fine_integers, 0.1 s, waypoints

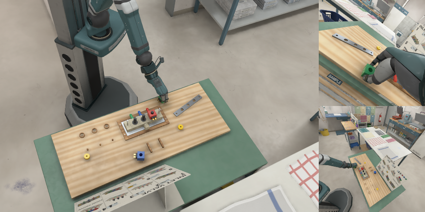R 537 -176 43, 16 11 -98, 81 -58 7, 19, tips 16 22 125, 15 69 126, 6 43 74. Base. Camera 791 -979 1264, -17 51 -84, 90 44 8
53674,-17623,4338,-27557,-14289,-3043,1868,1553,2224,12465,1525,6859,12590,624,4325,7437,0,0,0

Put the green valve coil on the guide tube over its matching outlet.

53737,-17603,4354,-27477,-14556,-2745,1569,1551,2414,12359,1540,6654,12474,624,4325,7137,100,0,0
